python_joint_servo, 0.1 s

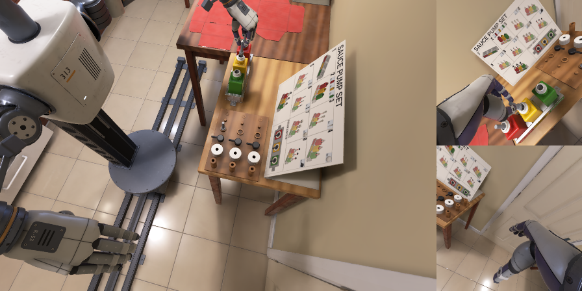R joints 17 112 13 114 105 -74 28, 431 -396 1194, 0 0 -100, 100 0 0, 96, tips 15 -12 123, 21 106 124, 4 106 125, -13 107 122, -28 104 102. L joints 85 65 -70 106 76 -73 27, 572 296 1043, 0 0 -100, -97 25 0, 0, tips 15 -34 124, 16 -56 126, 7 -44 68, -10 -41 61, -22 -40 55. Torso joints 655. Base. Camera 656 -356 1626, -12 38 -92, 97 23 -3
right.servo_j([0.293, 1.947, 0.222, 1.989, 1.841, -1.294, 0.488])
right.gripper.move(0.096)
right.move_thumb(0.015, -0.012, 0.123)
right.move_index(0.021, 0.106, 0.124)
right.move_middle(0.004, 0.106, 0.125)
right.move_ring(-0.013, 0.107, 0.122)
right.move_little(-0.028, 0.104, 0.102)
left.servo_j([1.492, 1.134, -1.218, 1.853, 1.335, -1.269, 0.466])
left.gripper.move(0.000)
left.move_thumb(0.015, -0.034, 0.124)
left.move_index(0.016, -0.056, 0.126)
left.move_middle(0.007, -0.044, 0.068)
left.move_ring(-0.010, -0.041, 0.061)
left.move_little(-0.022, -0.040, 0.055)
torso.move(0.655)
base.move(0.000, 0.000, 0.000)

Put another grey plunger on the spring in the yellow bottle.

left.servo_j([1.469, 1.150, -1.221, 1.878, 1.312, -1.233, 0.482])
left.move_thumb(0.015, -0.038, 0.124)
left.move_index(0.016, -0.052, 0.124)
left.move_middle(0.007, -0.044, 0.069)
left.move_ring(-0.010, -0.041, 0.062)
left.move_little(-0.021, -0.040, 0.055)
